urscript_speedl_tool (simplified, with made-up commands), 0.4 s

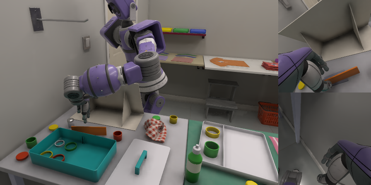R -224 704 1271, 40 91 4, -91 40 -8, 30, tips 15 24 124, 21 69 126, 4 69 125, -12 70 122. L -238 452 735, 0 100 0, 14 0 -99, 26, tips 15 -27 125, 24 -68 125, 6 -67 125, -10 -40 67. Base. Camera 1388, 1 40 92, 100 -2 0

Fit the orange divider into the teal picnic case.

right: speedl(in_tool([0.000, 0.000, 0.000, 0.00, 0.00, 0.00]), a=5)
right: rq_move(175)
right: set_thumb([0.000, 0.000, 0.000])
right: set_index([0.000, 0.000, 0.000])
right: set_middle([0.000, 0.000, 0.000])
right: set_ring([0.000, 0.000, 0.000])
left: speedl(in_tool([0.014, -0.039, 0.054, 0.00, 0.00, 0.33]), a=5)
left: rq_move(188)
left: set_thumb([0.000, 0.000, 0.000])
left: set_index([0.000, 0.000, 0.000])
left: set_middle([0.000, 0.000, 0.000])
left: set_ring([0.000, 0.000, 0.000])
set_base([0.000, 0.000, 0.000])
